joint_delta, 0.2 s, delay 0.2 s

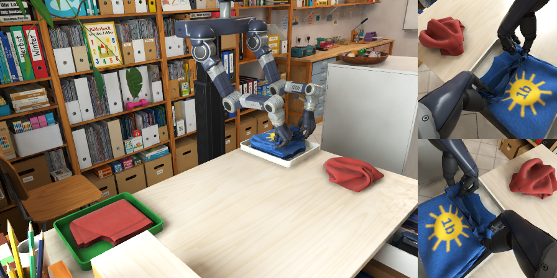R joints -26 33 37 70 1 -97 -25, 493 -99 85, -55 10 -83, 77 44 -46, 3, tips 16 35 125, 22 52 126, 5 53 126, -13 47 121, -28 49 109. L joints 6 34 -26 66 33 -89 -2, 498 53 84, -55 -7 -83, -75 48 46, 5, tips 8 -44 123, 23 -53 127, 4 -74 124, -12 -58 121, -28 -60 109. Torso joints 633. Base. Camera 1346 -1306 717, -69 61 -38, 68 73 -5

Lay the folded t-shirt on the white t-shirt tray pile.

R526528494429483515494497t503537483i497478490m500490495r500500500 L487529506429517513480495t511469484i496524489m500501500r500501500l500500500 B500500500
